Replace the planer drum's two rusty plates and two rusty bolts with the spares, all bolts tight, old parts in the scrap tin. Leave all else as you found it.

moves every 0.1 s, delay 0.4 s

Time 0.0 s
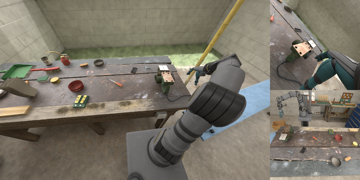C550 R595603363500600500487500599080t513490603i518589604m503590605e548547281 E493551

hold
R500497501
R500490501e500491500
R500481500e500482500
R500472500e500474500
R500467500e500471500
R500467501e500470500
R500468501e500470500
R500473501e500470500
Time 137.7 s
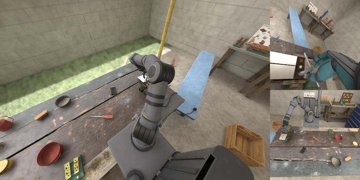C551 R525635394499600501599501489026t513519605i520557606m506558605e526561322 E462552

Rt500500501i500501500m500501500
hold
Ri500501500
hold
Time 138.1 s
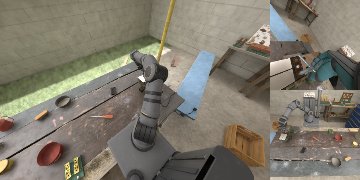C551 R524635393500600500589500454021t513522604i520556605m506556605e524569331 E462552

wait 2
R501511502500499500500t500500499
R501521504500498501500
R501529504
R501530503
R500522501
R500513501
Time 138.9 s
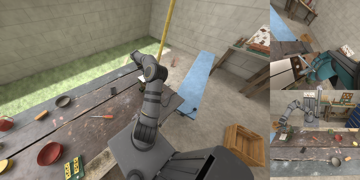C551 R524635394500600500589500454022t513522605i520557605m506557605e523569331 E462552

hold
Rt500502500i500497500m500498500
Rt500504500i500495500m500495500
R500500500i500495500
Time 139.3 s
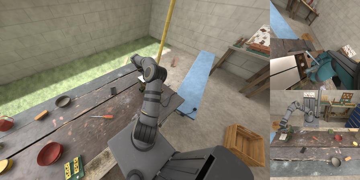C551 R525644394499600500589501455022t513522604i520557605m506557605e524572333 E462552

Rt500503500i500495500m500495500
Rt500503500i500495500m500495500
Rt500503500i500495500m500495500
Rt499503500i500494500m500495500
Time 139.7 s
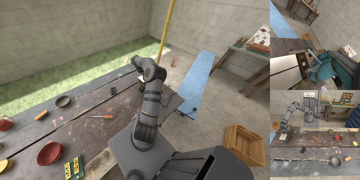C551 R525645395499600500589501455019t513523604i520554605m506555605e524573334 E462552

Rt499503500i500494500m500495500
Rt500504501i500494500m499500500
Rt500503499i499498499m499498499
Rt501507498i499497498m499497498
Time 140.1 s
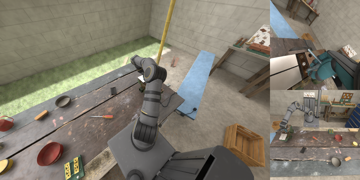C551 R525645395499600500589501455009t513527604i520549606m506549605e524573334 E462552

Rt501507497i499497498
Rt501506498i499499498m500498499
Rt501507497
hold
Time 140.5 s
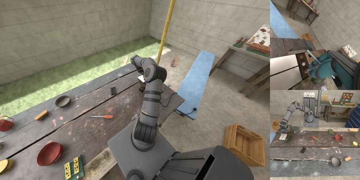C551 R525645395499600500589501455005t513528605i521545606m505547605e524573334 E462552

Rt501506498i499497498
hold
hold
hold
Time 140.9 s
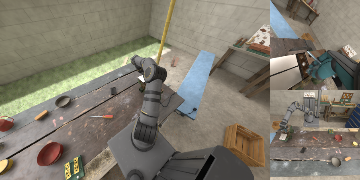C551 R525645395499600500589501455004t513529604i520545606m505546605e524573334 E462552

hold
hold
hold
hold
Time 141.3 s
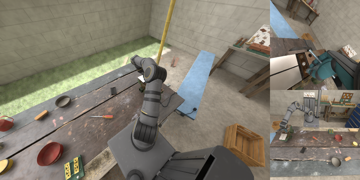C551 R525645395499600500589501455004t513530604i520546605m505547605e524573334 E462552

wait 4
R502493502499497502500
R506488503498493504500
R512488506496484509500e514495492
R518492508494476513500
R521497510493470516500m500497499
R522499511493469517500t502507498
R519501510494472516500t502508498i499495498m500496498
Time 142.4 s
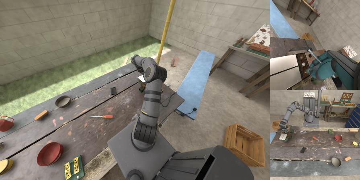C551 R525644395498600499590502457004t513530604i520546605m505547605e524572333 E462552

R516501508495478513500
R510501506497485508500
hold
Rt501508497
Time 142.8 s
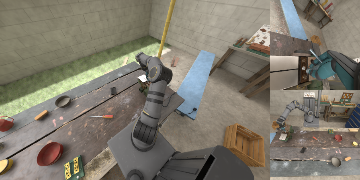C551 R530642397485598490597514482004t513530604i520546605m505547605e530571331 E462552

hold
R500499500
hold
hold
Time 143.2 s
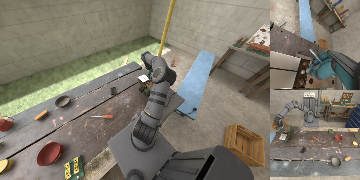C551 R534643399477596482597524500003t513530604i520546605m505546605e534572330 E462552

hold
hold
hold
R497503502497500498500
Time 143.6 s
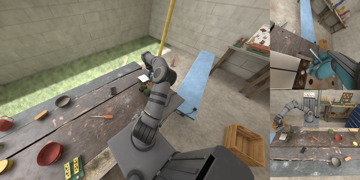C551 R534643399476595482597524501003t513530603i520546605m505546605e534572330 E462552

R495506504494500496500
R494511504493500495500
R495512504494500495500
R497512502
R498509501
R498505499
R497502498
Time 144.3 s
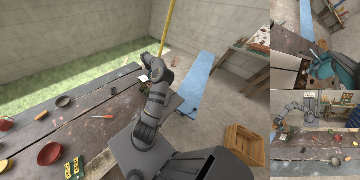C551 R533644400479595478598522500003t513530603i520546605m505546605e532575333 E462552

R497501498
R496500497501500499500t500507498m500496498
R495499497504500494500e499493496
R493499496508500487500e495488494
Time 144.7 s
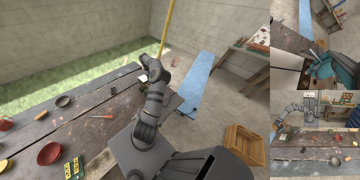C551 R532647400482595475598519500003t513530603i520546605m505546605e530578335 E462552

R492499496512499482500
R492499495513499479500
R493499496513499480500
R494499497512499482500
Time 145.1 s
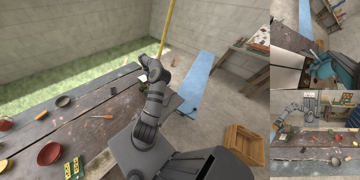C551 R532648399483596476598517500003t513530604i520546605m505546605e530577334 E462552

R497500498507500489500
R499500500503500495500
hold
R500500501499500501500
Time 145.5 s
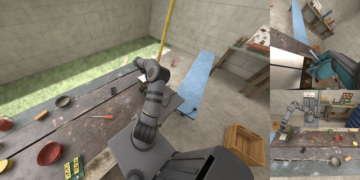C551 R530648399502599488600498502003t513530604i520545605m505546605e527572332 E462552

R500500500
hold
hold
Rt500506498i500497499m500497499
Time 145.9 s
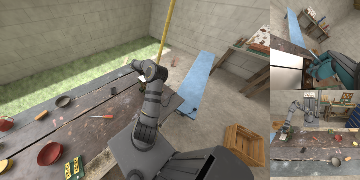C551 R530648398511599494599489501003t513530604i520545605m505546605e524571332 E462552

Rt500502500i500499500m500499500
Rt500499500i500501500m500501500
Rt500498500i499501500m500501500
Rt500498500i500502500m500502500
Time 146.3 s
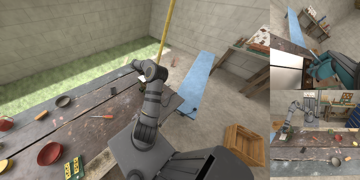C551 R530648398510599493599490501003t513530604i520545605m505546605e525571332 E462552

Rt500498500i500503500m500503500
Rt500494500i500508500m500508500
Rt500492500i500511500m500510500
Rt500494500
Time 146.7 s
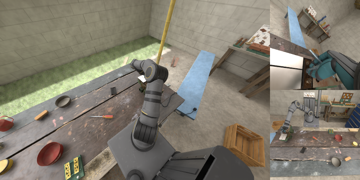C551 R530648398510599493599490501006t513528604i520547605m505547605e525571332 E462552

hold
hold
hold
R500498500501500500500t500497500i500502500m500502500
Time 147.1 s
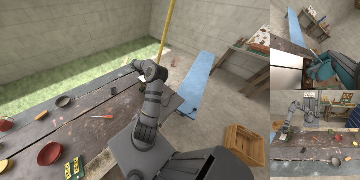C551 R530648398510599493599490501017t513524604i520553605m505554605e525571332 E462552

R500489498502500503500t500492500i500508500m500508500
R501478497504500506500t500487500i500513500m500513500
R502470496505500508500
R502469495506500509500
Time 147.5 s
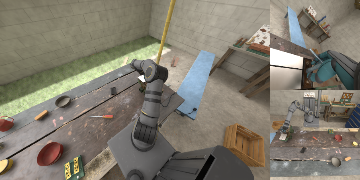C551 R530648398510599493599490501026t513520604i520559605m505559605e525571332 E462552

R501477497
hold
hold
hold
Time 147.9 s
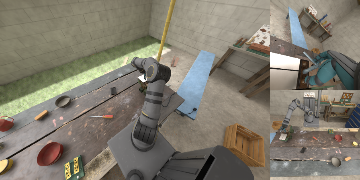C551 R530642398505600497600495501049t513509604i520571605m505570605e526567329 E462552

R500499500
hold
hold
hold
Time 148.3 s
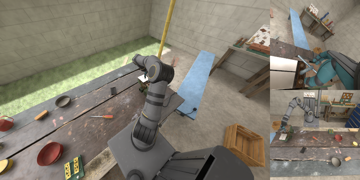C551 R530638397500600500600500501052t513507604i520572605m505572605e527563324 E462552

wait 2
R500499501500477500500e508490485
R501499502500454500500
R502499502500434500500
R501499501500425500500
R500500501500421500500e516479453
R500500500500420500500
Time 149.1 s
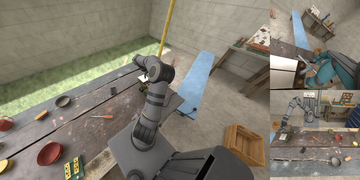C551 R530638397500600500600500510052t513507604i520572605m505572605e527563324 E462552

R500501501500420500500e551508468
R500500502501420500500
R501497504502420500500
R503494506503420501500
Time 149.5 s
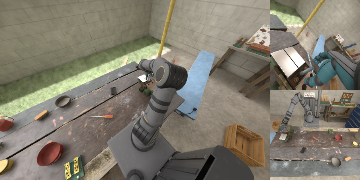C551 R531638398499600499565501576052t513507604i520572605m505572605e531554311 E462552

R503492505504420502500
R503495504503420503500e548597525
R501498502501420503500e518582542
R498501501500423503500
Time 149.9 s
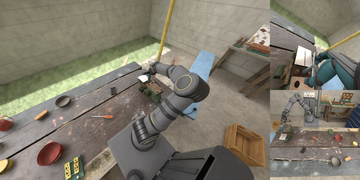C551 R530639398501600496488504599052t513507604i520572605m505572605e549560303 E462552

R497502500500442503500
R497502500500469502500
R499500499500509501500
R500498499499543500500e513477466
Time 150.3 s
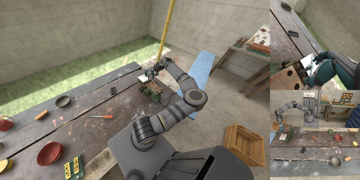C551 R531637400502600500419502559052t513507604i520572605m505572605e568588308 E462552

R501495498499567500500
R500493497500578501500
R499492497501582501500e466410460
R499493496501582501500
